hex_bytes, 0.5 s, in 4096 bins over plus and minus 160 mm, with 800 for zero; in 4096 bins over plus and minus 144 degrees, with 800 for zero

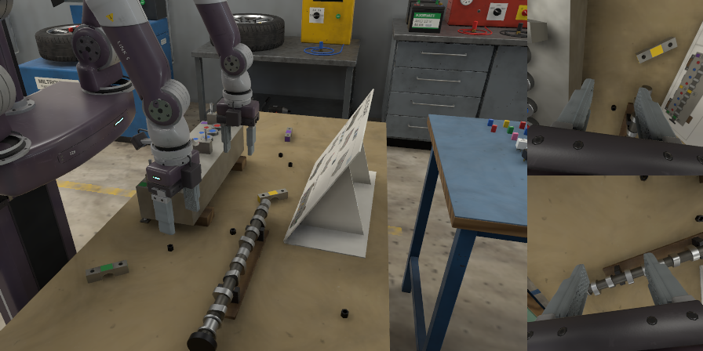R -159 449 643, -1 100 1, 43 -1 90, 70. L -64 457 954, -1 100 2, 97 1 -24, 52. Base. Camera 627, 0 49 87, 100 0 0

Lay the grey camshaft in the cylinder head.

4294229F0801803A6D4062FCA569C1800800800711800800800
